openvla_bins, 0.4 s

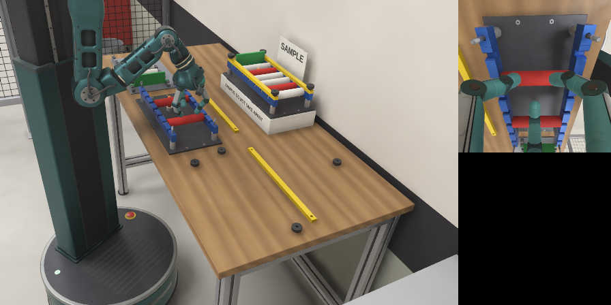R -135 -141 1334, -11 76 64, -99 -14 0, 47, tips 0 -31 152, 28 16 152, -28 16 153. Base. Camera 756, 7 -82 -57

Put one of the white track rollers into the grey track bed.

168 103 137 110 190 169 77 128 128 128 128 128 128 129 128 128 128 128 128
